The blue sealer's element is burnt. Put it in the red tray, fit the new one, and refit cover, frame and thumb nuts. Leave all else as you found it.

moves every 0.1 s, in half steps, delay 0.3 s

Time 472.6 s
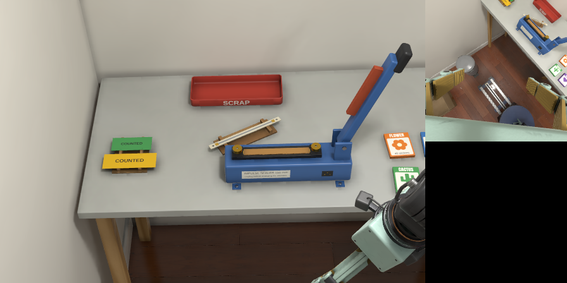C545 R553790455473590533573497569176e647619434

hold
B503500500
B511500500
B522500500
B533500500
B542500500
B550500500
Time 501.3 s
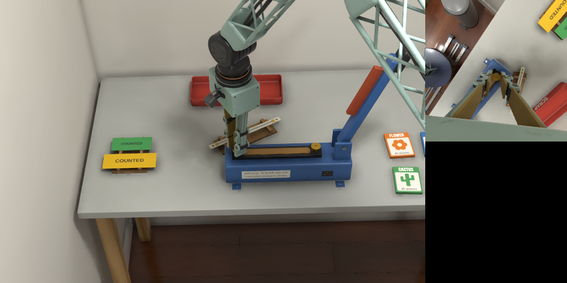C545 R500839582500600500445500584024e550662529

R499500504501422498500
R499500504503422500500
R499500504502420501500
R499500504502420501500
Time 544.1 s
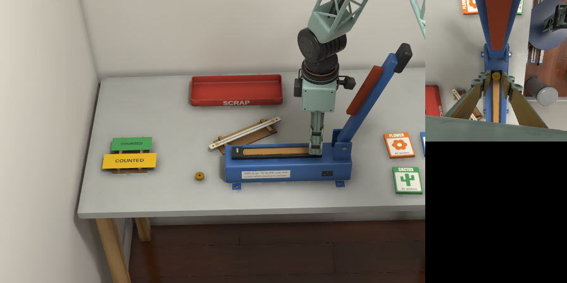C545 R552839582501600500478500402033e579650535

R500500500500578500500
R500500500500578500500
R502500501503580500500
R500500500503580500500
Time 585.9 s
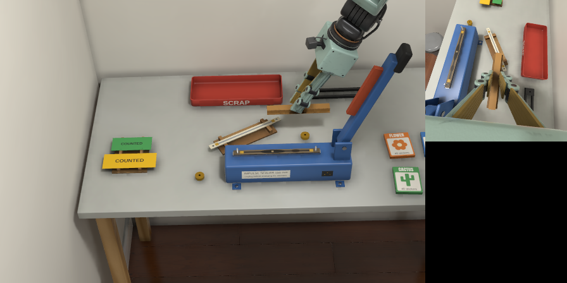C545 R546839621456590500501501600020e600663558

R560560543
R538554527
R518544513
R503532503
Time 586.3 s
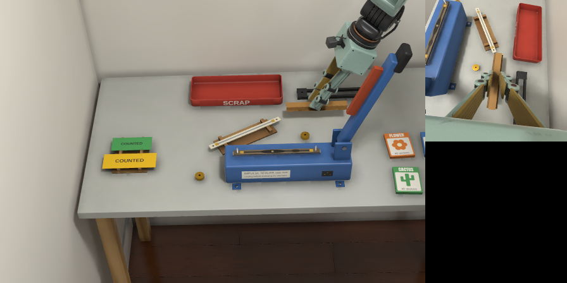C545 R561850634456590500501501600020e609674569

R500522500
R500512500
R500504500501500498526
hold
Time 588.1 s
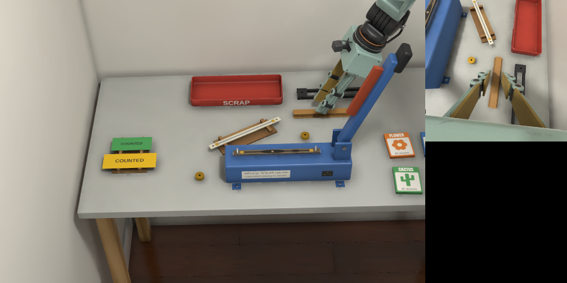C545 R563853636456590502501499600036e612678573

R433454443
R435460437
R441464431
R443468428
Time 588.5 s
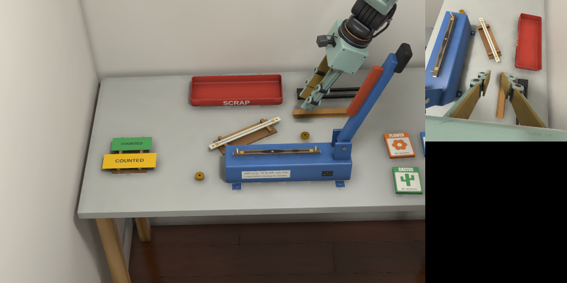C545 R550841626457590502501498600036e605667563

R448472422
R452478417496500502500
R459484412
R464492409
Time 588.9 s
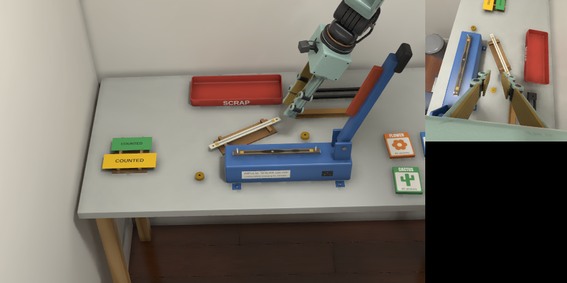C545 R537833610457590503502498600036e596657552

R472504416
R479516427
R488524453
R495524478
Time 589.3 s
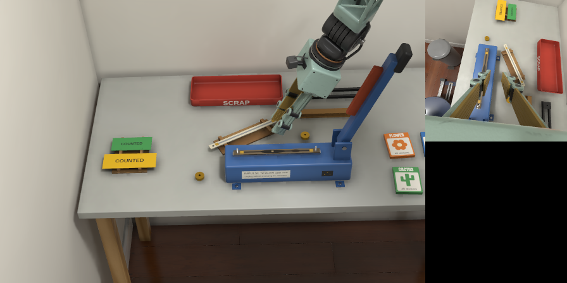C545 R529830591456590503502498600036e589650541

R500516494
R500506500
hold
hold
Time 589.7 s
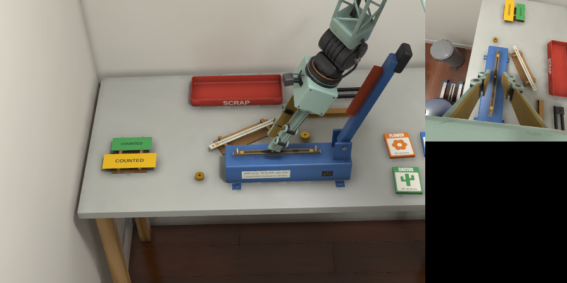C545 R527835582456590502502499600036e585650538

hold
hold
R500508500
R500516500
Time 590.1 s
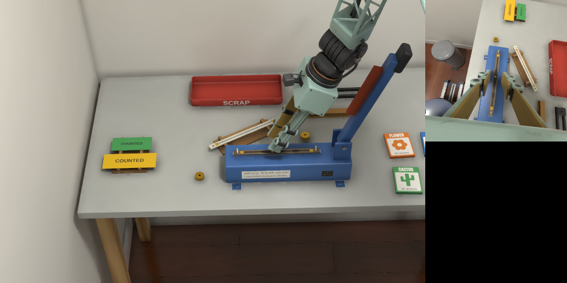C545 R527835582456590501502500600036e585651539

R499526502
R497528500
R497526500
R500518500
R500508500
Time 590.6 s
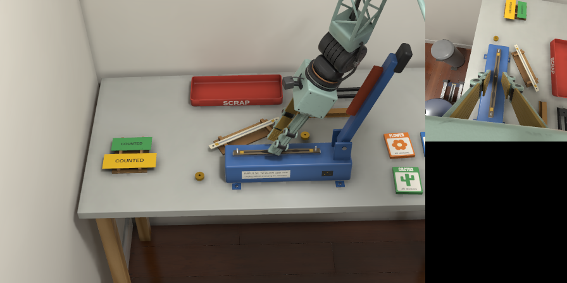C545 R527838582456590501502500600036e584653542

R500502500
hold
R500500500500500500476
hold
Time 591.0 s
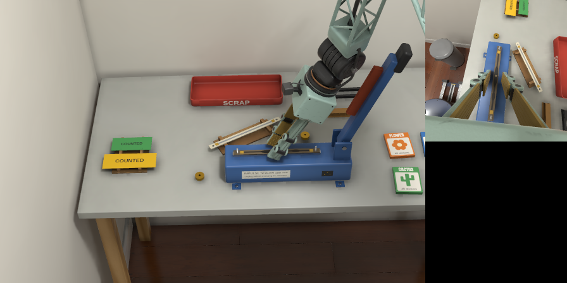C545 R526843582456590501502500600036e582656544

hold
hold
hold
hold
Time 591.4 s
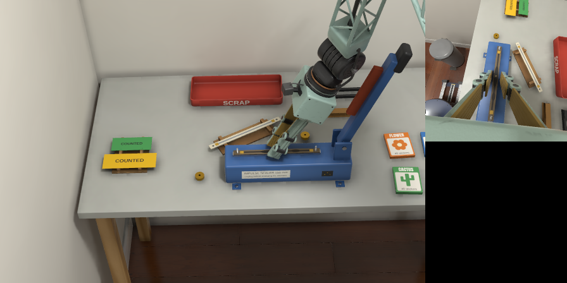C545 R526843582456590501502500600020e582656544

R500500500500500500496
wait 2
R500490500
R500478500
R502470501
R502468501
R498466506
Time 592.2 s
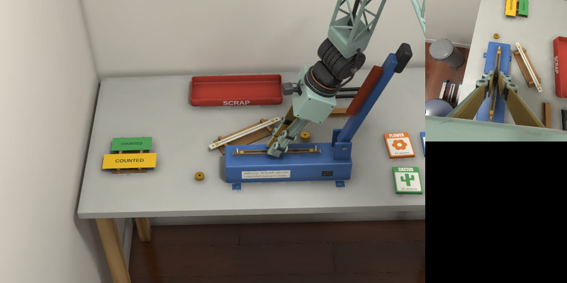C545 R526842582456590501502500600015e582656544

R494462516
R485464545
R477472573
R472484589
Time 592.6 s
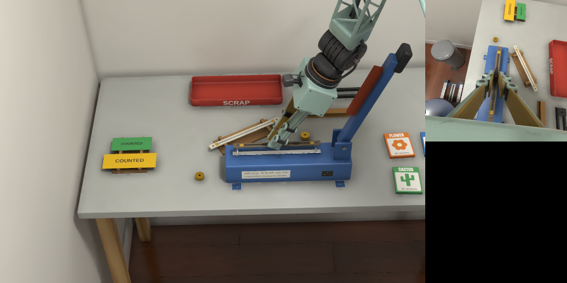C545 R526835583456590501502500600015e585651539

R469492595
R468498596
R466502595
R465508596
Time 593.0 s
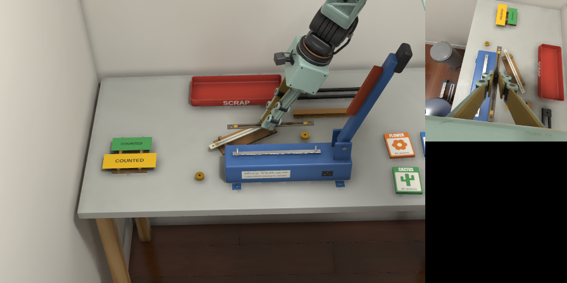C545 R522829596457590499501501600015e586652541

R468512596
R469514595
R468516593505504504500
R466520595
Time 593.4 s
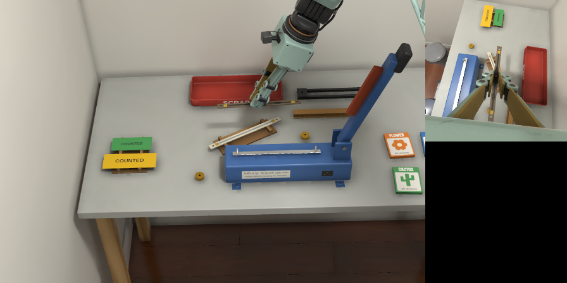C545 R515829617457590499501502600015e583662550

R466524592
R467530591
R467536588
R469542579
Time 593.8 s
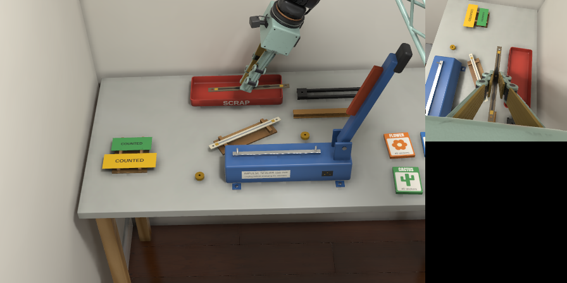C545 R509833638457591499502502600015e580675561

R475546566
R483540541
R490530518
R495514503
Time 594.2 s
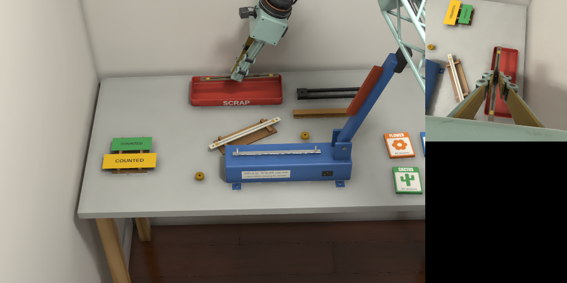C545 R503839655458591499502502600015e577693572

R498506499
hold
hold
hold
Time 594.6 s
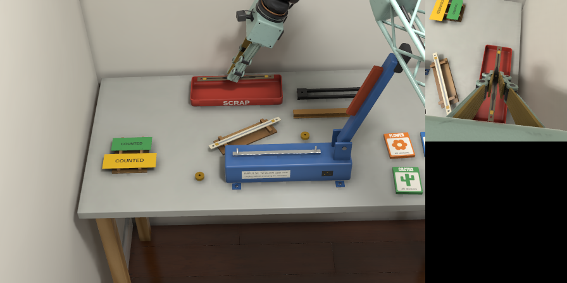C545 R500847663456590501502500600015e576701575

R500510500
R500520500
R500534500
R501540498
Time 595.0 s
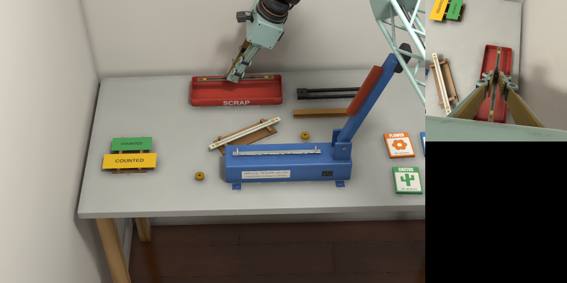C545 R500847663456590501503500600015e576700575

R503540500
R501532498
R501522498
R500516500
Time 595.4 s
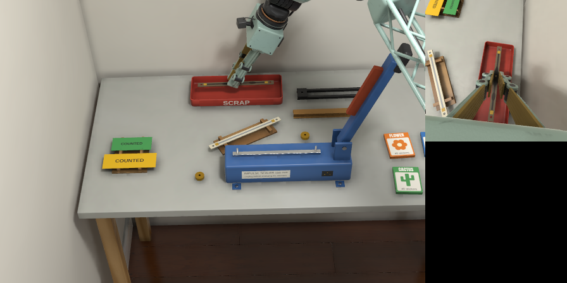C545 R500853663456590501502500600015e575704577

hold
R500502500500500500515
hold
hold
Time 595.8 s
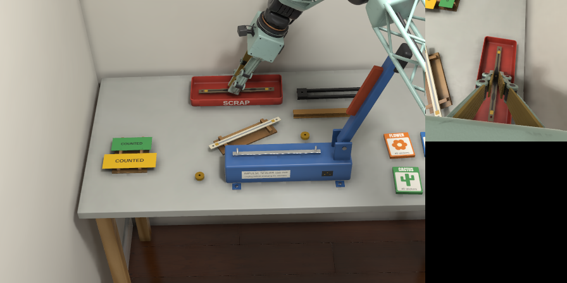C545 R501859663456590501503500600015e574708578

hold
hold
hold
hold
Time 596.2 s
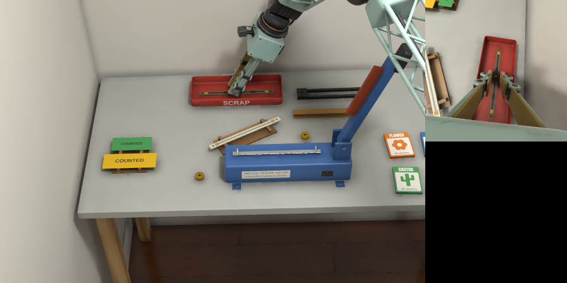C545 R501859663456590501503500600030e574708578

hold
R500490500
R500478500
R500468500
R500466500500500500510
R501462496498498499500
R502462486498494499500
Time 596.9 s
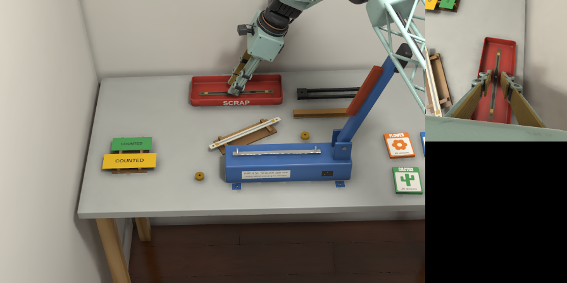C545 R501857663456590501503500600030e575706578

R504466459498488499500
R509470428501480498500
R511480407500472497500
R511492394497464497500
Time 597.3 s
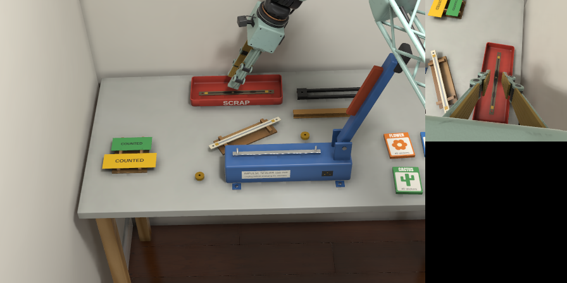C545 R501849661456590500501500600040e576701575

R511504391497462497500
R513510393496462499500
R512516400494466500500
R510522411494472500500
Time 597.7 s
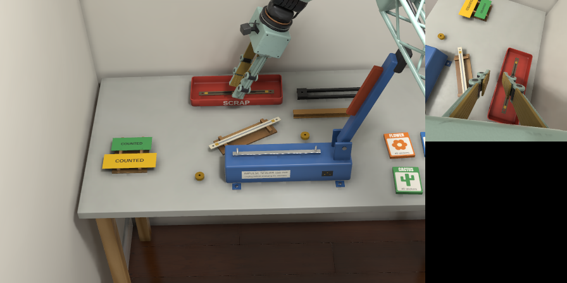C545 R503845643457590494481498598040e576689569

R505522436496480499500
R503518463496488499500
R502514486
hold
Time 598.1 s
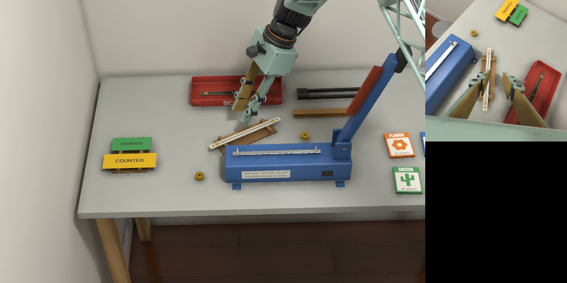C545 R506848621460590484459498591040e574683564

hold
hold
hold
R500508500
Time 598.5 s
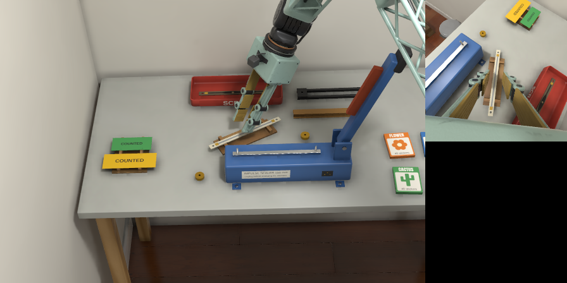C545 R506850616461590480454499589040e573684564

R501516498
R501526498
R501528498
R503526500
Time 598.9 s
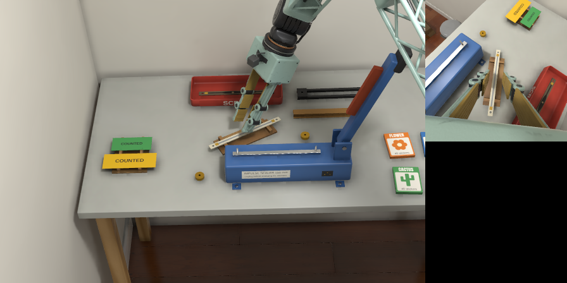C545 R506851616461590480454500589040e573685565

R503520500
hold
hold
hold
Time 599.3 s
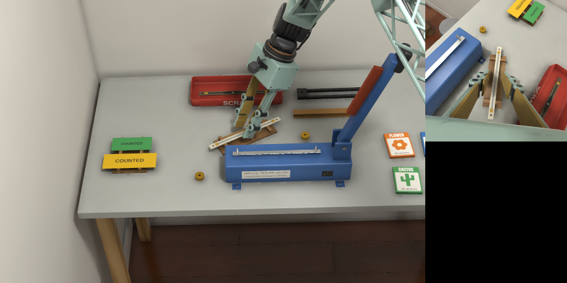C545 R507857616461590480454500589040e572688567

R500500500500500500472
hold
hold
hold
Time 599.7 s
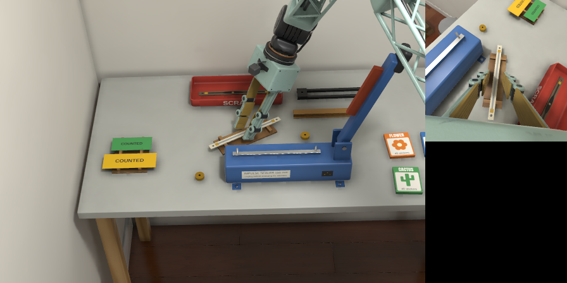C545 R507858616461590480454500589040e572689567

hold
hold
hold
R500500500500500500496
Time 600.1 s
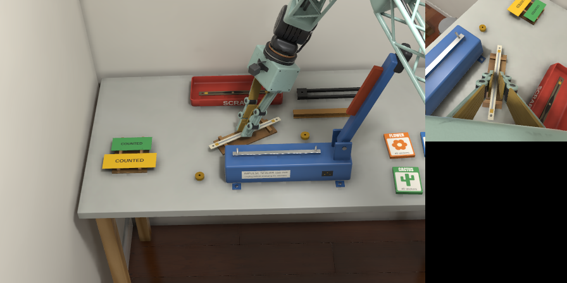C545 R507858616461590480454500589015e572689567

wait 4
R500490500
R500476500
R501458496501504498500
R505446491501510498500
R516432472500516497500
R528424455498522499500
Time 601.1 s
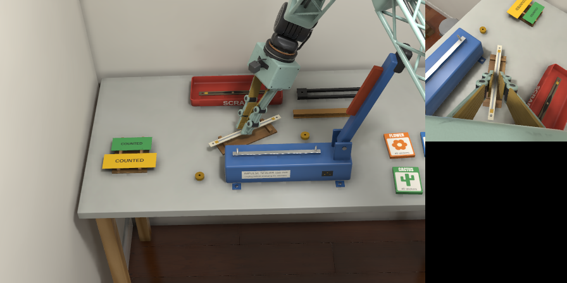C545 R507855616461590480454500589015e573687566

R538430437498528499500
R544446427497532497500
R546462418496530499500
R549476415496528499500
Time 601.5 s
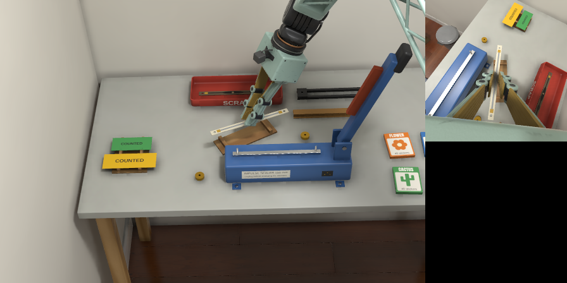C545 R511839609458590488469498595015e577672557

R548496420496524499500
R541512427496520499500
R527524452496512499500
R512526476496504499500
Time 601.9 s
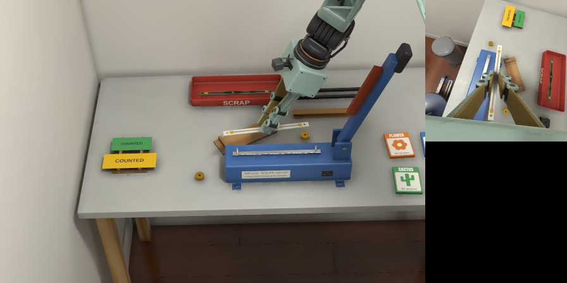C545 R522832591456590498493498600015e584654543

R504520493
R500506497498500499500
R500498500
hold
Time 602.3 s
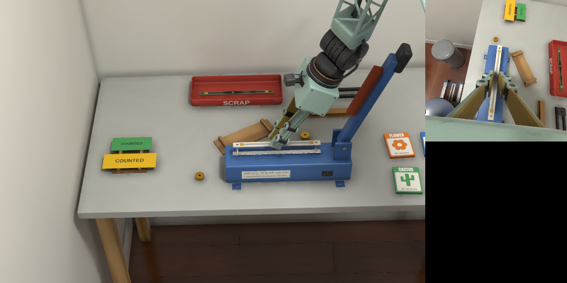C545 R527835582456590501501500600015e585651540

hold
hold
hold
hold
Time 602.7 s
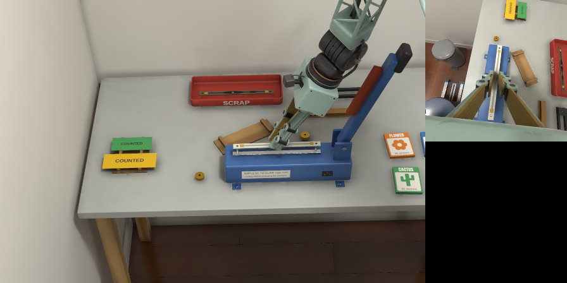C545 R527836582456590500501500600015e585652540

R500500500499502502500
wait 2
R500504500
R500508500
R500510500
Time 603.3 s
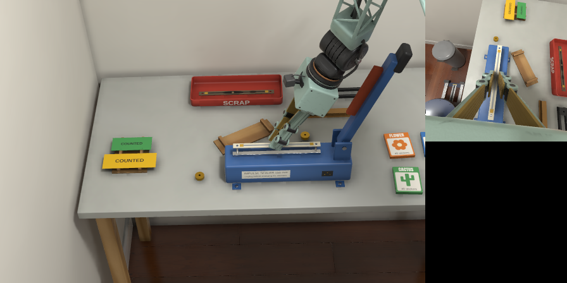C545 R527836582456590500502501600015e585652541

R500510500
R500510500
R500510500
R500510500
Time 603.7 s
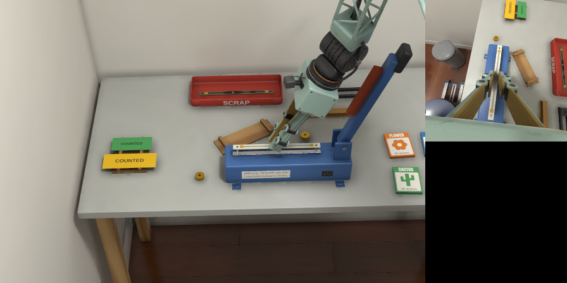C545 R527838582456590500502501600015e585653542

R500512500
R500510500
R500510500
R500508500
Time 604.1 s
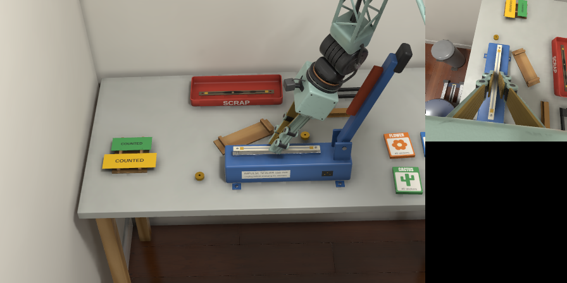C545 R527840582456590500502501600015e584654543

R500508500
R500506500
hold
R500500500
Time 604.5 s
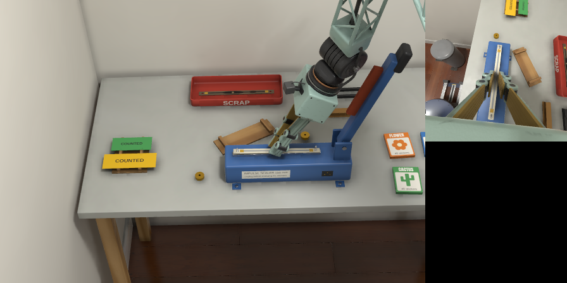C545 R527842582456590500502501600015e583656545

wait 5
R500500500500500500525
hold
hold
hold
